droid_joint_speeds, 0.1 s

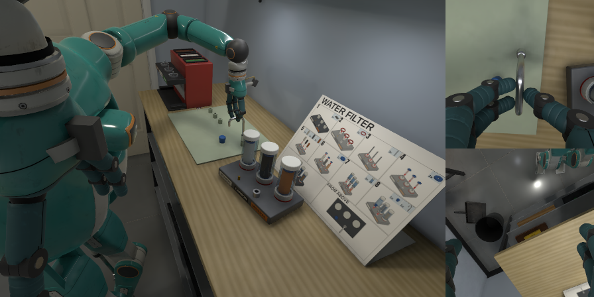R joints 101 109 -51 132 129 -104 -35, 260 -320 350, 0 0 -100, 0 100 0, 126, tips 0 -75 146, 12 74 147, -12 74 147. L joints 78 90 -68 111 -89 81 -23, 437 372 148, 6 6 -100, 44 -90 -2, 8, tips 0 13 146, 12 -12 147, -12 -13 147. Torso joints 467. Base. Camera 398 -478 571, -1 83 -56, 100 4 5

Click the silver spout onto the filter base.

[0.00, 0.00, 0.00, 0.00, 0.00, 0.00, 0.00, 0.00, 0.000, 0.000, 0.000, 0.000, 0.000, 0.000, 0.000, 0.000, 0.000, 0.00, 0.00, 0.00, 0.00, 0.00, 0.00, 0.00, 1.00, 0.000, 0.000, 0.000, 0.000, 0.000, 0.000, 0.000, 0.013, 0.000, 0.000, 0.000, 0.000, 0.00]
